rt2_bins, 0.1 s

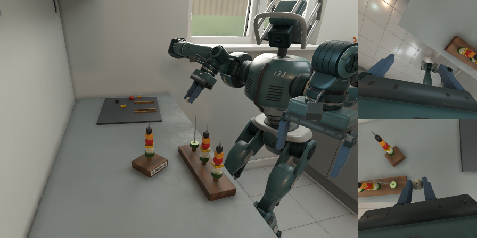R 429 -127 193, 59 -12 -80, -21 -98 -1, 26. L 512 381 232, 0 0 -100, 0 -100 0, 110. Base. Camera 989 547 508, -55 -72 -42, -80 59 3

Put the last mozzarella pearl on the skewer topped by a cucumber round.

0 132 149 131 128 128 136 199 128 128 128 128 128 128 0 128 128 128
